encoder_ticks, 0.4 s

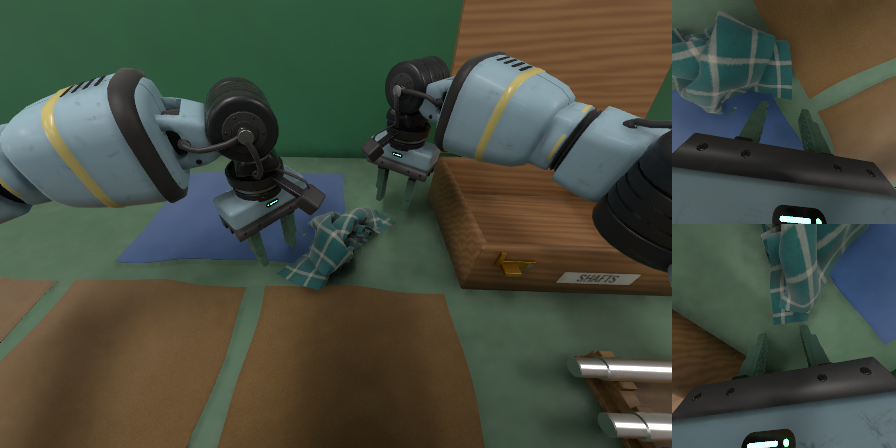R joints 129 13 -91 54 -85 92 -103, 661 -113 903, 1 3 -100, 58 81 3, 44. L joints 129 28 -88 97 -85 92 -66, 524 96 907, 3 -3 -100, -70 71 -5, 44. Torso joints 321. Base. Head 0 42. Camera 225 0 1228, 74 0 -67, 0 -100 0
3515,2196,1011,2664,1085,3096,872,44,3514,2361,1051,3155,1079,3097,1302,44,321,0,0,2048,2048,2526

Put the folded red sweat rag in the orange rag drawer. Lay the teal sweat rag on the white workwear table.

3508,2207,1012,2686,1084,3086,890,47,3507,2360,1047,3159,1072,3091,1307,47,321,0,0,2048,2046,2525
